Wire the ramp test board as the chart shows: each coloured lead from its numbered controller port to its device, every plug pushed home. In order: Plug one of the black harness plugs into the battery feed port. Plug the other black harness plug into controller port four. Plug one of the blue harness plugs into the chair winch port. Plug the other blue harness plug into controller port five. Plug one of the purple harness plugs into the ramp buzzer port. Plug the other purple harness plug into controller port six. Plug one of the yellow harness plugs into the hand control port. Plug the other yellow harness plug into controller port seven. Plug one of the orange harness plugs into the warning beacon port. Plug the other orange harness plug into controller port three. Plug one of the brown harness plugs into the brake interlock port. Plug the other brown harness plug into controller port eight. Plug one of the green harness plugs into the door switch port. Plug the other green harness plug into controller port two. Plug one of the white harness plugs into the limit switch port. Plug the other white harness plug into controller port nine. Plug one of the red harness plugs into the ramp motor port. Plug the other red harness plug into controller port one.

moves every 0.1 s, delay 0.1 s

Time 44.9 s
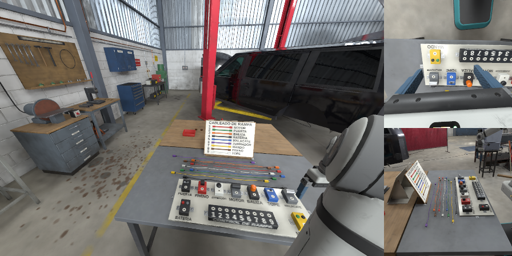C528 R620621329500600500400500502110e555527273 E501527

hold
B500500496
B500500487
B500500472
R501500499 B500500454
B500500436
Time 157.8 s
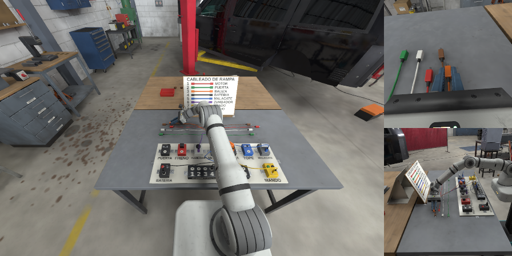C547 R458678434415553499499500600013e521596358 E500546

hold
R501495500
R503488499500500499500
R509474497500500496500
R515461494500500493500
R522449489501500489500
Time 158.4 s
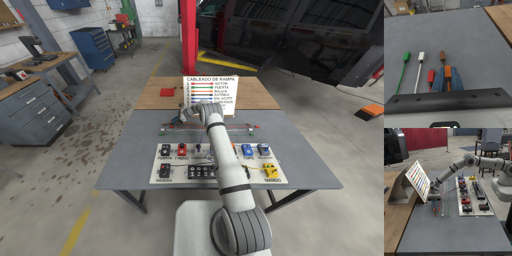C547 R460673434417555499499500600013e521591356 E500546

R526443485501500485500
R529439483500500483500
R529440481500500482500
R530448475500500481500
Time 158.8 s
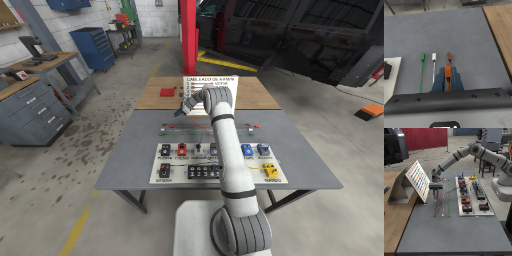C547 R471648428430572500500500600013e524561344 E500546

R529457467500500479500
R528473455499500477500
R527486445499500475500
R527496438500500474500
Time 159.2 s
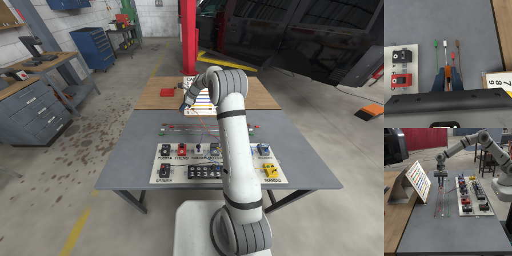C547 R481634415450587500500500600013e525546331 E500546

R528499434500499474500
R528500433500499473500
R528500434499500473500
R527500434499500473500
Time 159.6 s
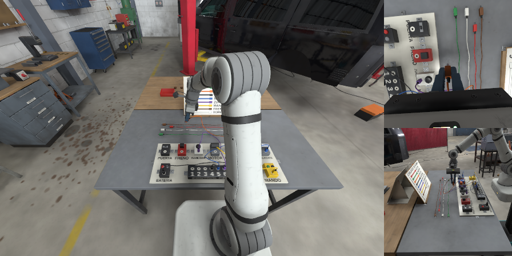C547 R492633389483599501500499600013e523530310 E500546

R527501434500500474500
R528501434500500474500
R528501435500501474500
R527503437499501474500
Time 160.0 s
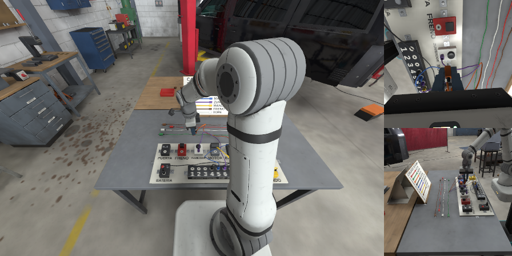C547 R503633363519598500500499600013e522522292 E500546

R525507441499500476500
R520519451499500482500
R515532464500500488500
R510543477
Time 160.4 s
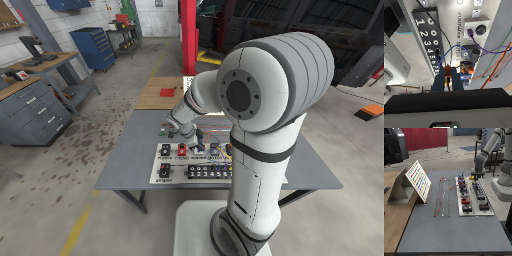C547 R513637339549587500500500600013e521520284 E500546

R506546486499500498500
R503538491
R502526495500500500500
R501512497
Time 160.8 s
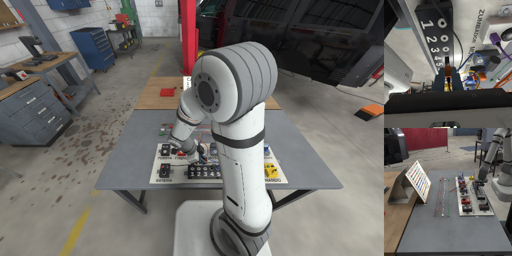C547 R516654332554584499501501600013e513524293 E500546

hold
hold
hold
R500507501
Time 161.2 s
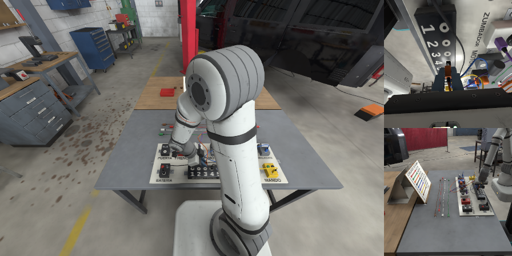C547 R516657331554584500501500600013e511526295 E500546

R500514501
R499519501
R499519501
R500516500
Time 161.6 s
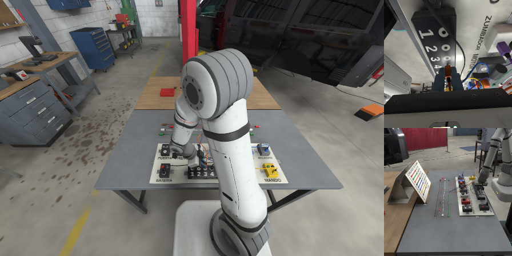C547 R516662331554584499501500600013e508528299 E500546

R500512500
R500510500
R500510501500500501500
R500509501
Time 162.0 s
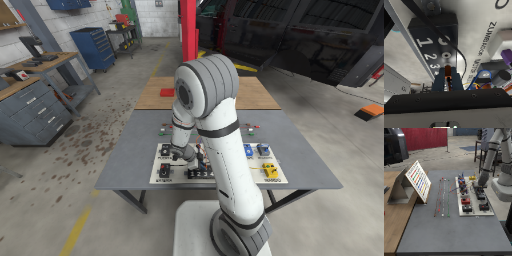C547 R516666332555584500501500600013e505531304 E500546

hold
hold
hold
R500502501
R500499501
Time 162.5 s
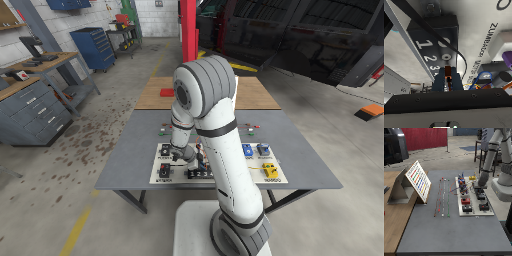C547 R516667332555584499501500600013e504532305 E500546

hold
hold
R499499500500500500510
R499499500500500500505
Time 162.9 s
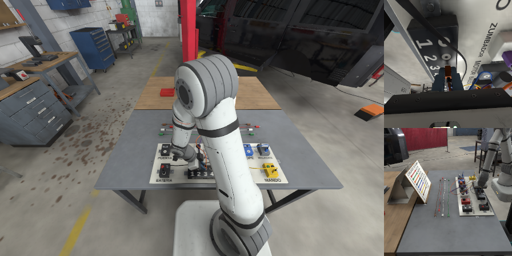C547 R516667331554584499501500600013e505531304 E500546

hold
R500499500
R500499500
R498496500
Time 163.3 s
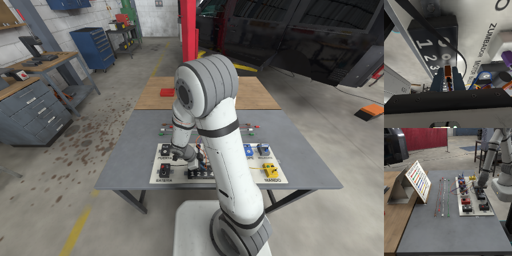C547 R516667331554584499501500600018e505531304 E500546

R494491500
R490483500
R488474501500500500506
R490464504
